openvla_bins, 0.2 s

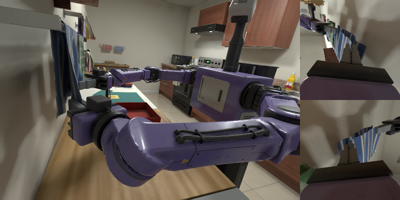R -240 -51 526, -39 24 -89, 92 21 -34, 6. L -166 13 353, -73 -28 63, -68 15 -72, 6. Base. Camera 393, 11 -95 -30

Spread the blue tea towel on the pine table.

128 128 128 128 128 128 0 130 127 129 128 128 128 6 128 128 128
